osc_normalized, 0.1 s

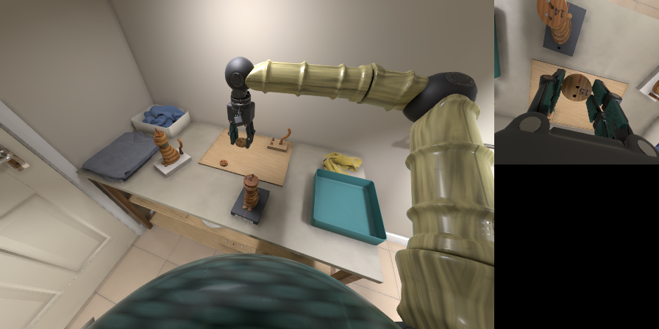R 635 61 263, 1 0 -100, 30 95 1, 49. Base. Head 4 46. Camera 130 5 656, 69 5 -73, 7 -100 0

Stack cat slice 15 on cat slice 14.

[-0.135, -0.046, -0.023, -0.007, 0.005, -0.013, 0.29, 0.000, 0.000, 0.000, 0.000, 0.000]
